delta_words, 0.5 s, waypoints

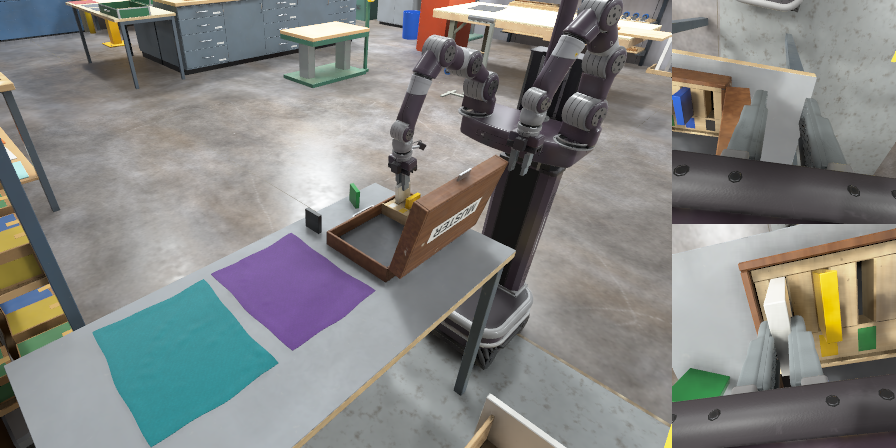R 258 780 1390, 12 99 11, 69 0 -73, 15. L 598 634 1250, 1 100 0, 69 -1 -73, 32. Base. Camera 893, 1 57 82, 100 -1 0

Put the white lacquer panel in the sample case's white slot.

R down 9 tipnear 2 tipleft 3 close 15 L right 0 B500500500
